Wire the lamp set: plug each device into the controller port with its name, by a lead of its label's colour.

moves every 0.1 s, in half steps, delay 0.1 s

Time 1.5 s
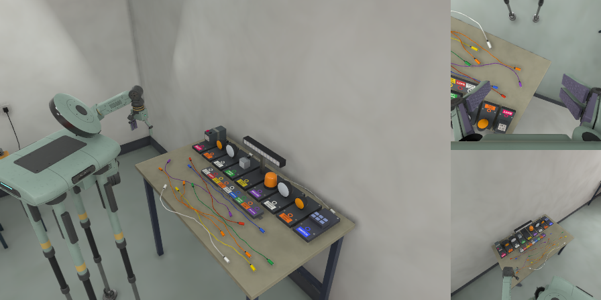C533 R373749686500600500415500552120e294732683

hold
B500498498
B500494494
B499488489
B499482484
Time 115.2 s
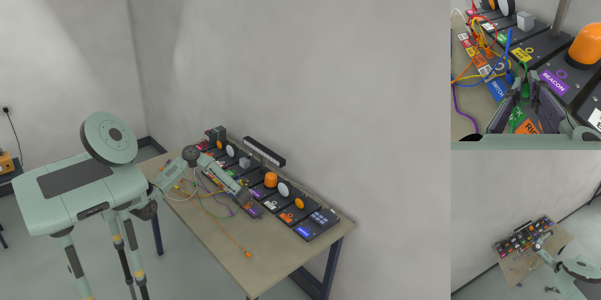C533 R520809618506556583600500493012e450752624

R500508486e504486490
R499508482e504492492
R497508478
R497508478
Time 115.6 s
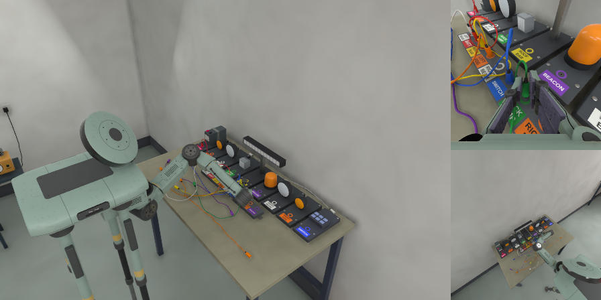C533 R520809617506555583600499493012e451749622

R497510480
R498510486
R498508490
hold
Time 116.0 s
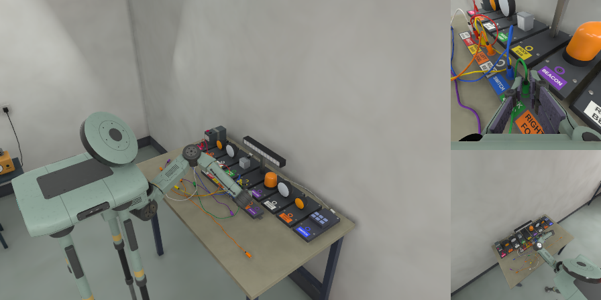C533 R520809614506555583600500493012e452749621

R500508494
hold
hold
hold
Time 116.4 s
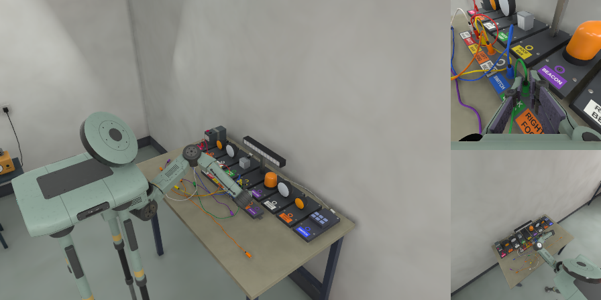C533 R520809614506555583600500493012e452749621

R500514498
R500518500
R500524500
R500524500
hold
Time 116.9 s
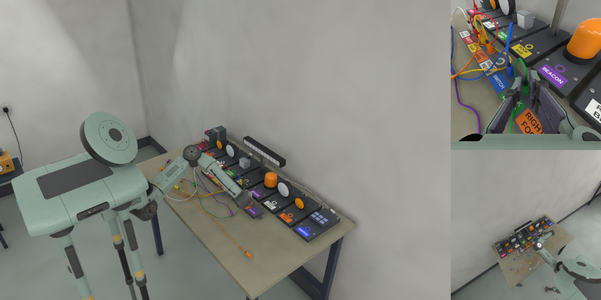C533 R520810614506555583600500493012e452750621

R500522500
hold
hold
R500516500
R500508500
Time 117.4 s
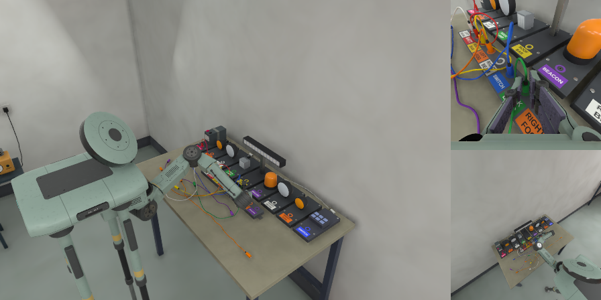C533 R520810614506555583600499493012e452750621

R500502500
R500498500
hold
hold
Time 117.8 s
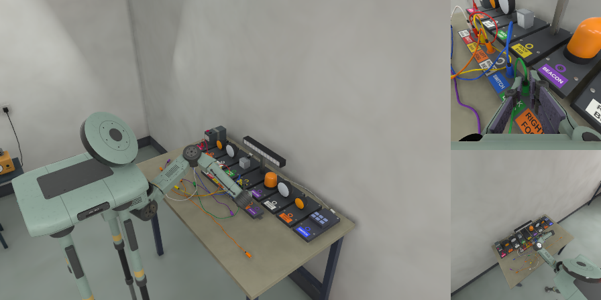C533 R520810614506556582600500493012e452750621

R500498498500500500512
hold
hold
hold
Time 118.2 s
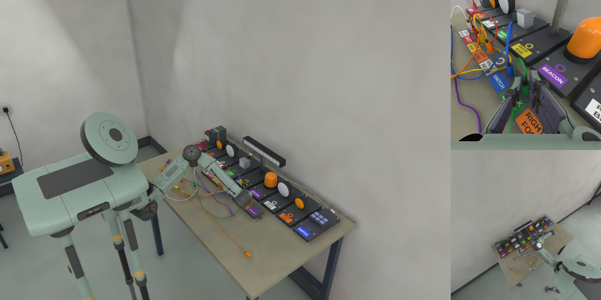C533 R520810614506557582600500493016e452750621

hold
hold
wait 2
R500490486
R497476472498500500500
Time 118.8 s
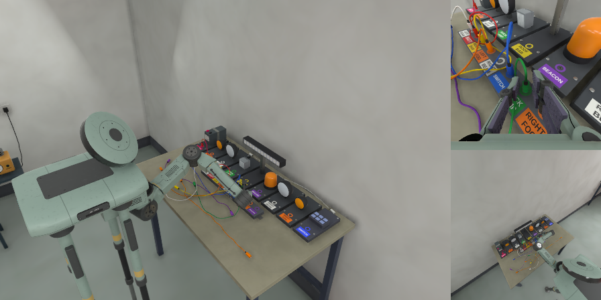C533 R520810614506557582600500493024e452750621

R497460462494498500500
R497448458488498500500e500472486
R499442460480496501500
R499444464470492503500
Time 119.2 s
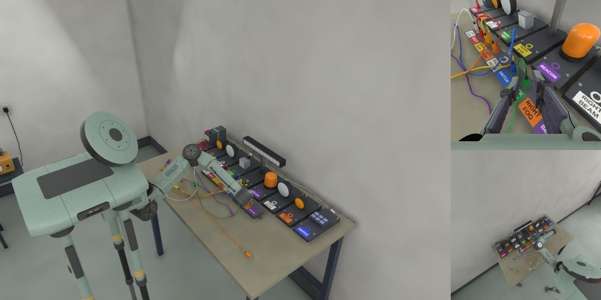C533 R519804607505559580600500493024e452746619

R499452458466490501500
R498460448466490501500e502490492
R500472434466488501500e509490484
R499478424466486499500e515496481
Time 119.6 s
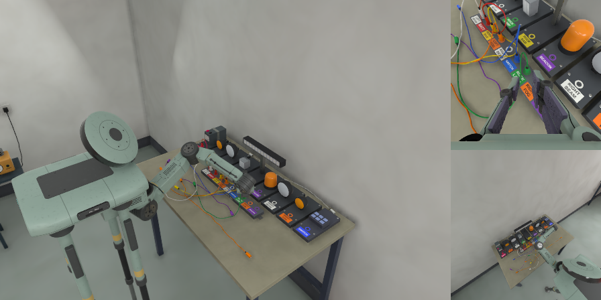C533 R519791596500578563600500500024e451743618

R501488420468486497500e521506481
R501492412468484497500e525512481
R501496406470482497500e527514477
R499500404472480495500e527514477
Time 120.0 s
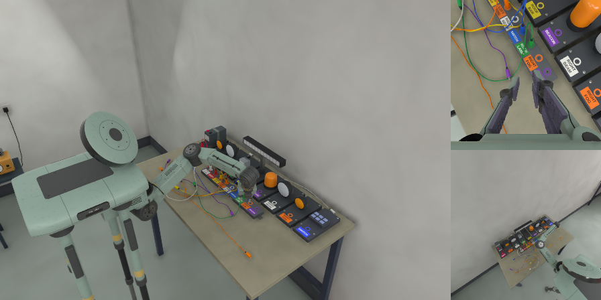C533 R519788581496590544600500509024e456744614

R498502398474478495500e529514473
R498504396476476495500e529512471
R500510396478474493500e527514471
R500520396480474493500e527516471
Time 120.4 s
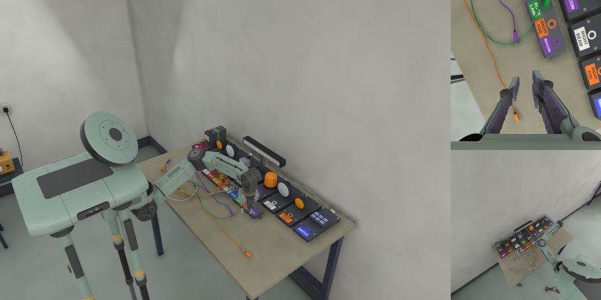C533 R518787556494597522596500527024e462746608

R499532400482474493500e525518473
R499542406484472493500e523522477
R497554420486472492500e519526483
R498560436488474492500e516530491
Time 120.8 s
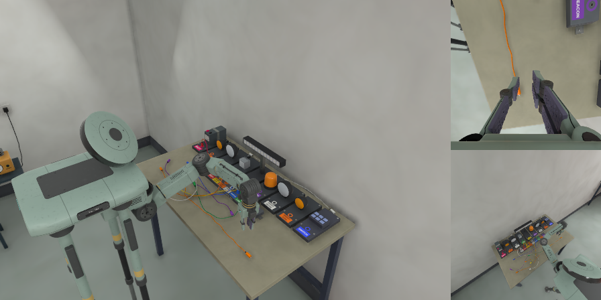C533 R518793537496600509590500544024e468750601

R498556452490480494500e512528496
R501548468494486496500e508522498
R499536480e506516498
R500522488
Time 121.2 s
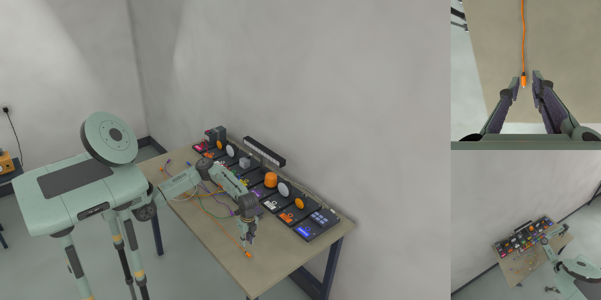C533 R518806523500600501580500559024e471756599

R500510496
hold
R500500500
hold
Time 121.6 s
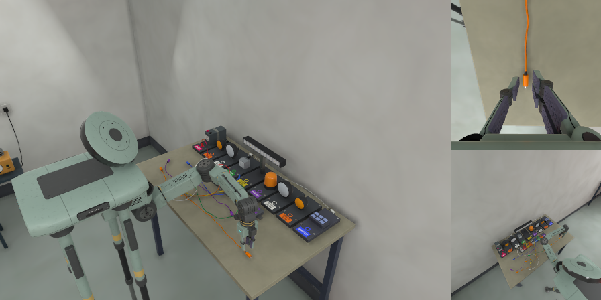C533 R518809522500600500580500560024e471757598

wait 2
R500508502
R500520500
R500532500
R500536500
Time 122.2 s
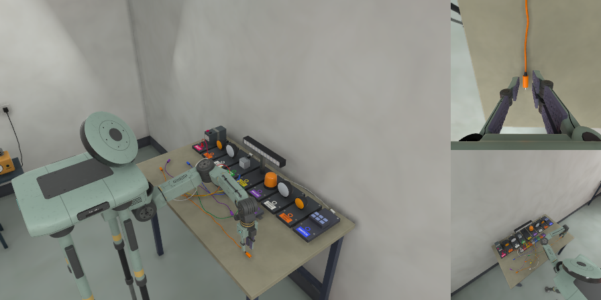C533 R518811522500600500580500560024e472758599

R500532500
R500528500
R500518500e500504502
R500510500e498496502
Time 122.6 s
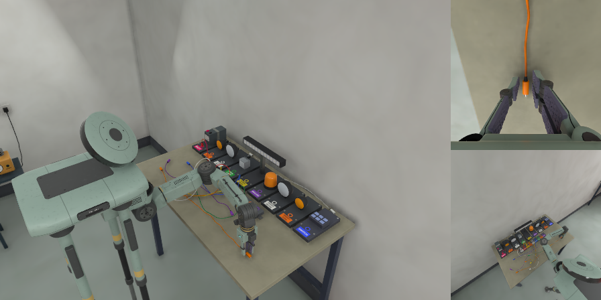C533 R518817521500600500580500560024e472762599

R500504500
R500502500
hold
R500500500498502500476
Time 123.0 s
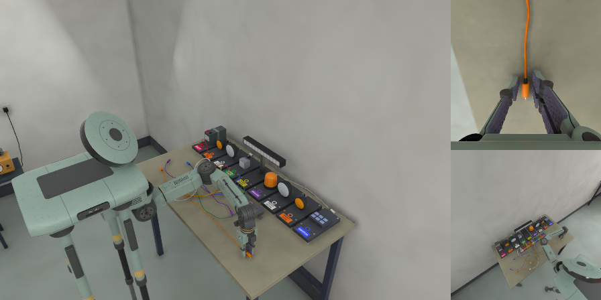C533 R518819522500600500580500560024e472762599

hold
R500500500500500500500
hold
hold
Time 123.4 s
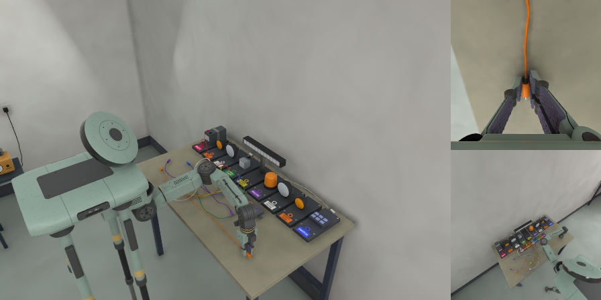C533 R518819521500600500580500559013e472762600

hold
hold
hold
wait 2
R510486498
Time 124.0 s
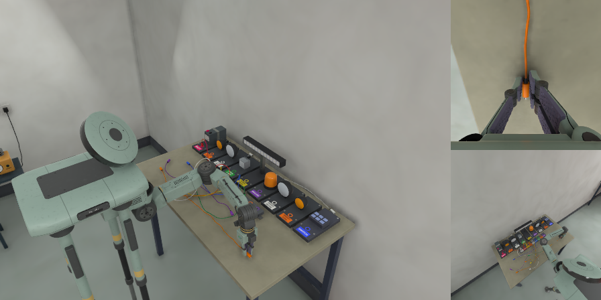C533 R518819521500600500580500559012e472762600

R520470493500502500500
R532452491504508502500
R542440491506516504500
R546430496508522506500
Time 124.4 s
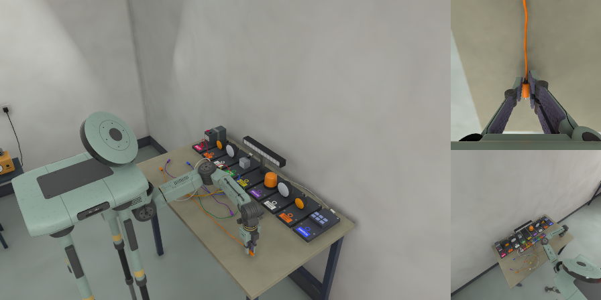C533 R522813520499600501582500557012e473760596

R548420508512526506500e512458436
R537422533516526505500e500454454
R522430557518524505500e493462478
R505452582518522507500e486470510
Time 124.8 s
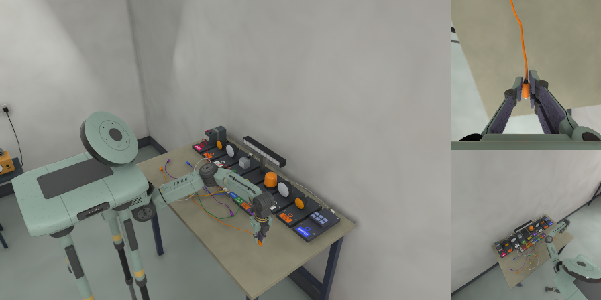C533 R531797523495599510591501541012e476752584

R489472596520522507500e481476533
R482484603524520507500e476480545
R483490601526518507500e475482541
R488494602526516507500e475482539
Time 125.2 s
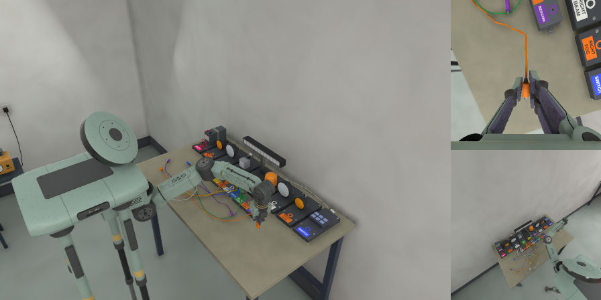C533 R531789540493597523596500527012e471747590

R492498604528514505500e471476535
R494500606530512505500e471476531
R498504602530512505500e475482527
R500510602532512505500e479488527
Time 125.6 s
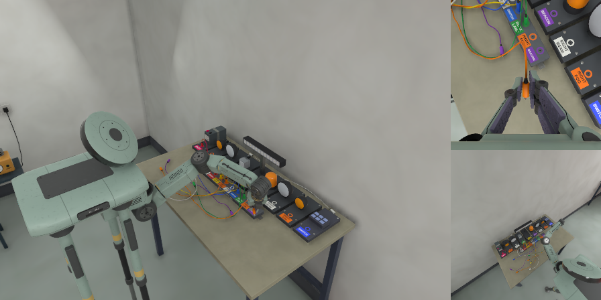C533 R528788565493589546599500515012e465742598

R502516602534512503500e481492527
R501524594534510503500e485496523
R499534588534508503500e489502520
R499542576532508501500e493508516
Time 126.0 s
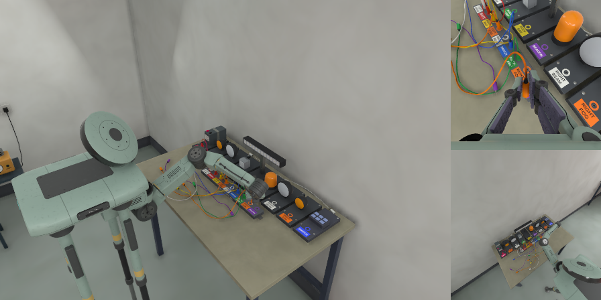C533 R528792587495574567600501506012e461740603

R500546566530508501500
R500542550520504499500
R499538540510502500500
R499530528504502500500
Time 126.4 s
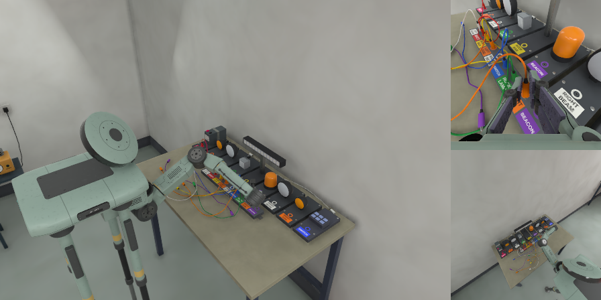C533 R528801602498559581600500502012e460743607

R499518516
R498508506
hold
hold
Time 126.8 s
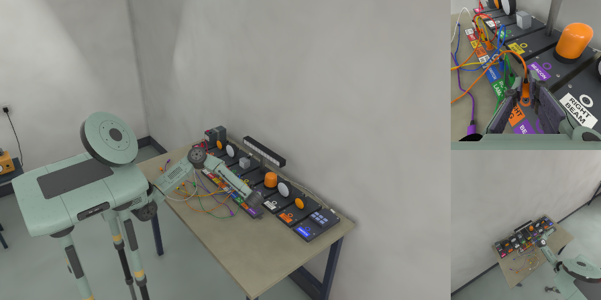C533 R528806606499557582600500501012e460745609

hold
hold
R500508502
R502516502
R502518502
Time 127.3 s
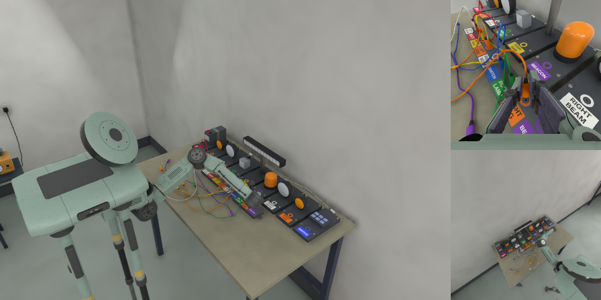C533 R528807607499557582600500501012e460745609

R500514500
R500510500
R500510498
R500510496
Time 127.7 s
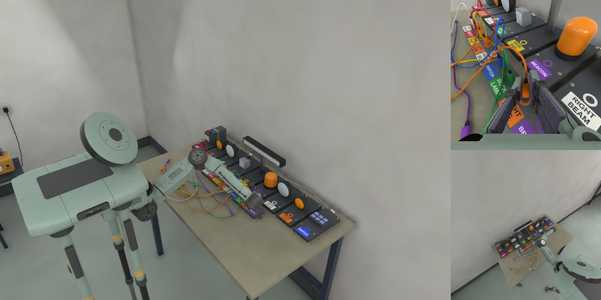C533 R528809607499557582600500501012e461747609

R500508494
R500508490
R500508486
R501508482e506496490
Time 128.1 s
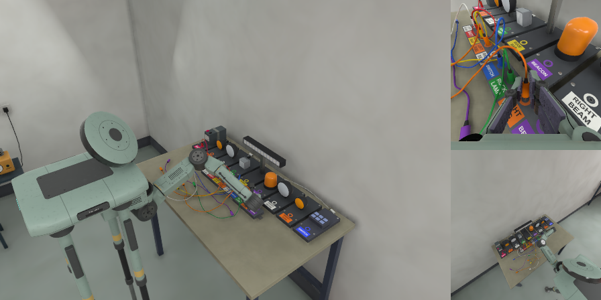C533 R528809607499556583600500502012e461747609

R501506476
R501508474
R499510476
R499510484
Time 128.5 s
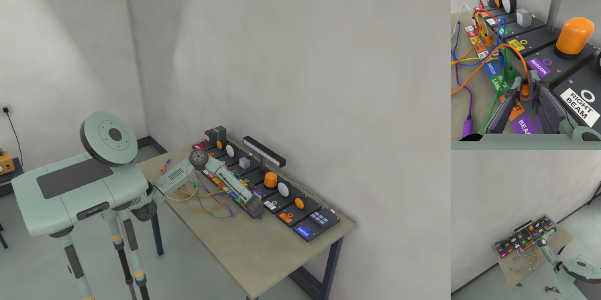C533 R528809604499556583600500501013e462747607

R500510490
hold
hold
hold
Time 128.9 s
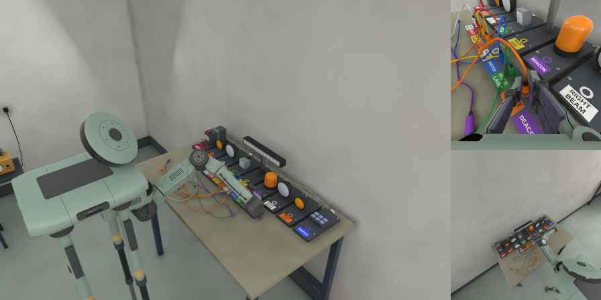C533 R528809603499556583600500501012e462747607

hold
R500514498
R500520500
R500524500
R500526500
R500526500
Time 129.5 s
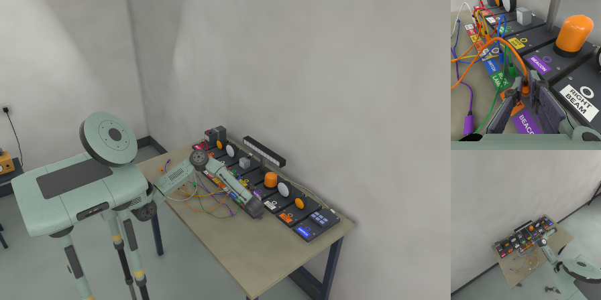C533 R528809602499556583600499501012e463747607

R500520500
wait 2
R500514500
R500508500
R500504500
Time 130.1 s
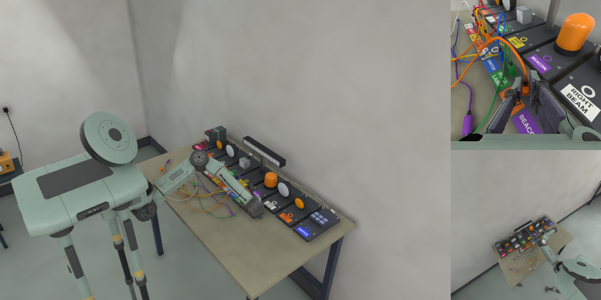C533 R528810603499556583600499501012e463748607

R500498500
hold
hold
R500498500500500500512
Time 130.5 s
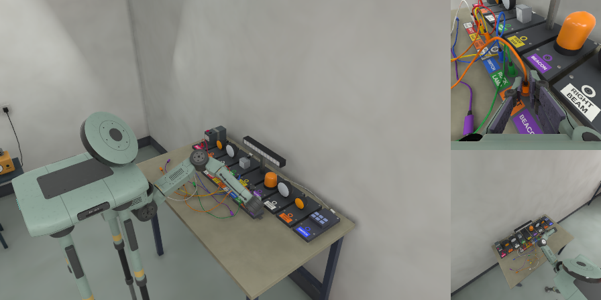C533 R528810603499557582600500501012e462747607

hold
hold
hold
hold
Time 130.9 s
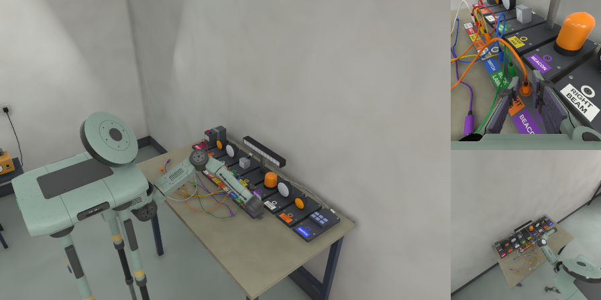C533 R528810603499557582600500501024e462747607

R500500500
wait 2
R502490486
R501476472
R501458460
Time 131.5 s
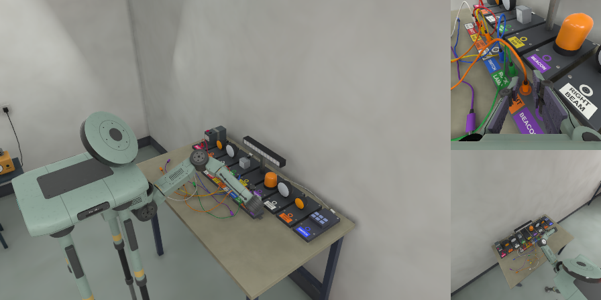C533 R528809602499557582600500501024e463747607

R500446456e505472470
R500436454e503460462
R500432454e499452458
R501440464e495456462
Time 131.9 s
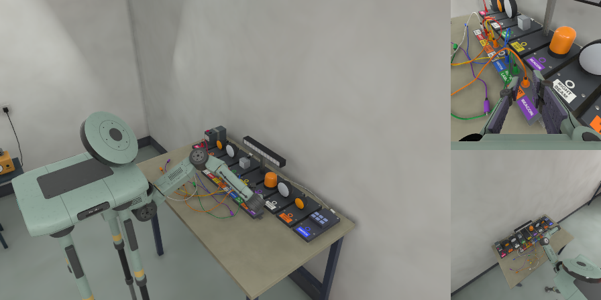C533 R528796591499557582600500501024e463741601

R501452474e495464468
R500476486e497482482
R500494496
hold
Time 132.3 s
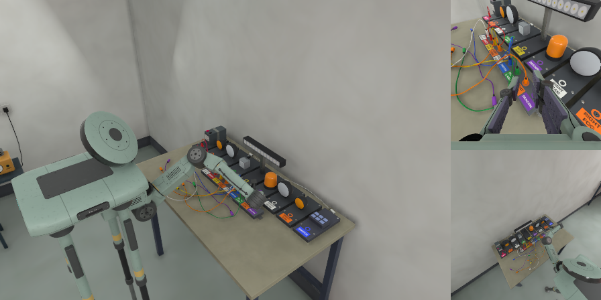C533 R528787586499557582600500501024e462734594

hold
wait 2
R500502502498498496500
R502506504498496492500
R504508508496496488500
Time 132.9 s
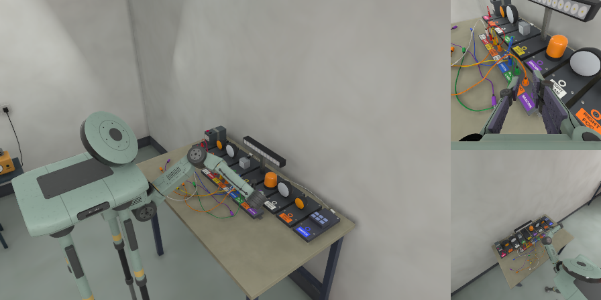C533 R528788586499557582600500501024e462734594

R506510510493494484500
R506512510491492482500
R506516510489490478500e489498518
R506518512487488472500e485496523
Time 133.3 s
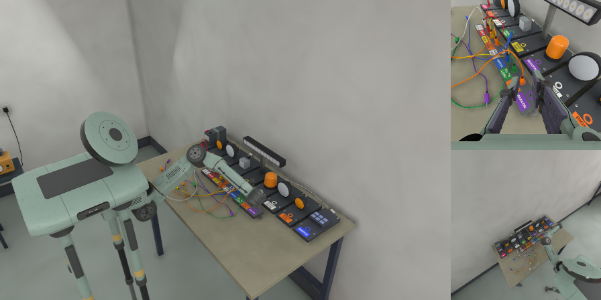C533 R530790588502561579599488507024e461734597

R508518514485486469500e483498527
R510518514483484467500e481502529
R510518514481482465500e479502531
R510518514479480463500e477502535
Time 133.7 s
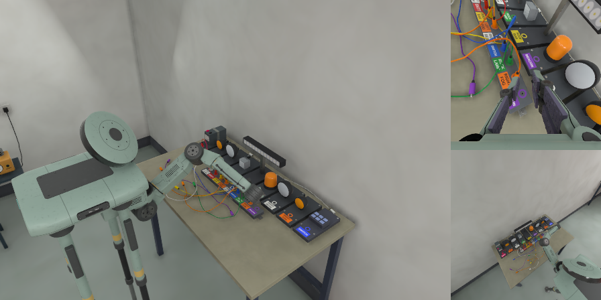C533 R531794591509568572593467519024e458734603

R512518514475476459500e473502539
R512516514472474457500e469504539
R512514512470472455500e465504539
R510510510466468455500e463502539
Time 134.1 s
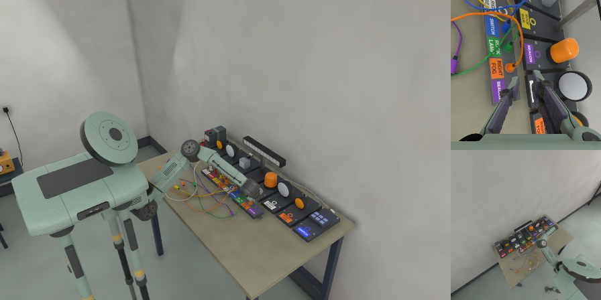C533 R534797594519576562574447542024e452735611

R510506508462466453500e459502541
R510502508460464451500e455502544
R510496508458462451500e453504542
R510490504452460454500e449504540
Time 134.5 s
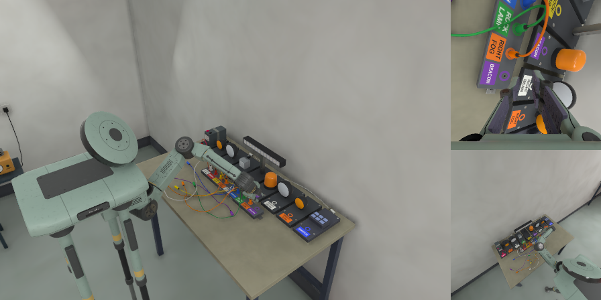C533 R536799595534582547539443572024e443735619

R508486502448458454500e445504540
R508480498444458454500e441504538
R510474490442462454500e441504536
R515472469440472452500e445506530
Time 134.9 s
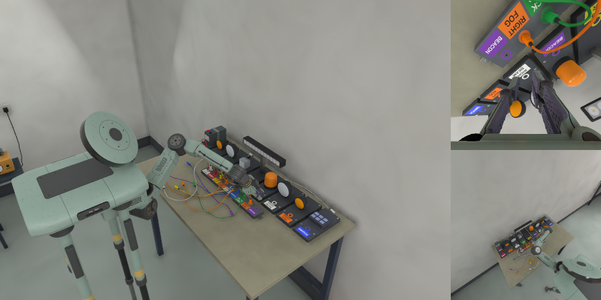C533 R538796596551581528496469595024e432736628

R524474433442490452500e459504521
R526482397450514456500e478506513
R528480375463532459500e496504504
R526462373469540459500e502502500
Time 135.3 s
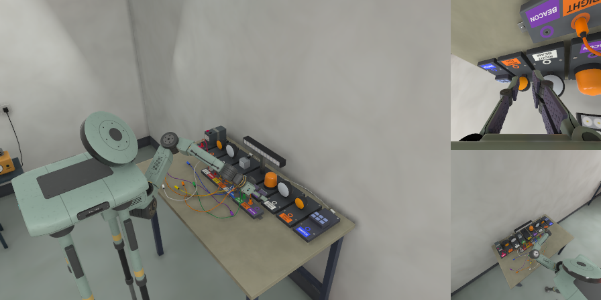C533 R543790582575566501486514598024e423737632

R526432389472542457500e502502500
R525408413474542457500e498500502
R516404435479542461500e496500502
R500412446485544469500e496502502
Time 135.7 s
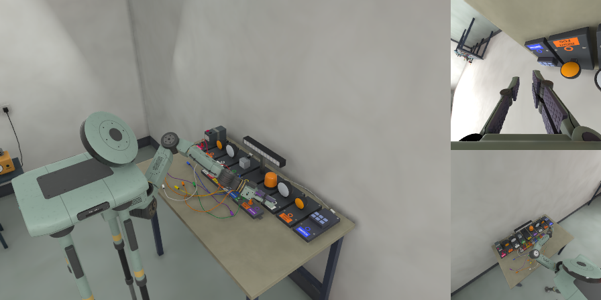C533 R548780561586541470517533593024e424736632

R484432453493546478500e496504504
R471456459500546486500e496504504
R461484467508544496500e496502502
R455506480514542504500e498502502
